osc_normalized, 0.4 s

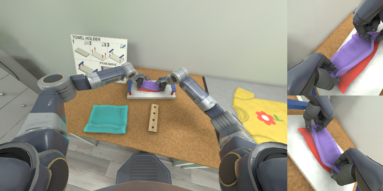R 589 -131 843, -2 -1 -100, 94 33 -2, 0, tips 16 40 122, 17 56 123, 6 43 72, -10 40 65, -21 39 58. L 626 26 844, -2 1 -100, -92 39 2, 1, tips 16 -35 124, 16 -59 126, 7 -44 74, -10 -41 66, -22 -39 60. Base. Head 0 52. Camera 110 0 1374, 62 0 -79, 0 -100 0

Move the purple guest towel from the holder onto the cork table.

[0.035, 0.013, -0.001, -0.020, 0.061, 0.000, 1.00, 0.001, 0.018, -0.009, 0.005, -0.014, -0.008, 0.000, 0.001, -0.017, 0.000, 0.000, -0.017, 0.006, 0.007, -0.020, 0.035, -0.018, 0.004, 0.022, 0.063, 0.000, 1.00, -0.002, 0.000, 0.008, -0.002, 0.003, 0.004, 0.000, -0.001, -0.028, 0.000, 0.000, -0.023, 0.010, -0.006, -0.027, 0.000, 0.000, 0.000, 0.000, 0.000]
